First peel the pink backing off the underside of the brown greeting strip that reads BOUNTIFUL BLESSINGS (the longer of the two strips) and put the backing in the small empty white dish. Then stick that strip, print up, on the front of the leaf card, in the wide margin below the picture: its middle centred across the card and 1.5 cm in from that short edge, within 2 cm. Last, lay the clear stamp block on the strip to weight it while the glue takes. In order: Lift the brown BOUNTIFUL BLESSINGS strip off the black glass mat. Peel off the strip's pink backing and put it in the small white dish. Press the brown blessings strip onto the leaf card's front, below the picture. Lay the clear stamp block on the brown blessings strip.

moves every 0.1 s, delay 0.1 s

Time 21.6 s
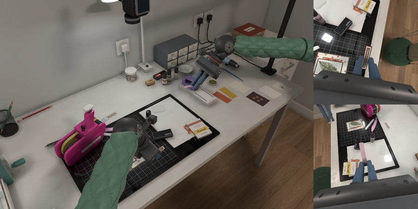C542 R542665473444577471444490582011e699634487 L500683392536589529562500422017e468623251

R507501561511502489500e480485498 L481506504492499510500e496491525
R507501561511502489500e478487499 L482509504492500509500e497489526
R506498559511502489500e474485499 L482505505493500509500e497489524
R507502560511502489500e473488498 L482509503493499510500e498494525
R506500561512502489500 L481508504493499510500
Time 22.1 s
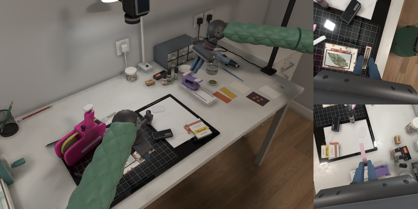C542 R546666504460591487444486582011e692626487 L490688394521596516563499422017e467619260

R507500562512502489500 L481508504493500510500
R507500561511502489500 L481511504493500509500
R507501561511502489500e460493494 L482513503493499509500
R506501560512502489500e458493492 L487515503494499507500
R505502558512502490500e455495491 L492515502496500505500
